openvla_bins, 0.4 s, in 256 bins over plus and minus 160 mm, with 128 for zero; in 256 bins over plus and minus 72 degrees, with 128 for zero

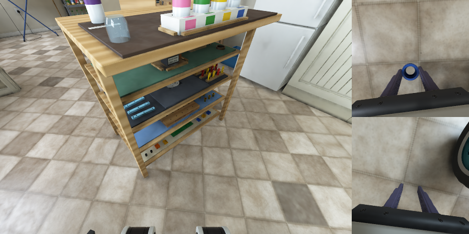R 353 726 619, 0 69 72, -100 0 0, 50. L -356 671 632, 0 70 71, 100 0 0, 56. Base. Head 0 46. Camera 993, 0 -70 -72

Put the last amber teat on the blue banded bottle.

128 128 128 128 128 128 100 128 128 128 128 128 128 80 128 128 130 128 128
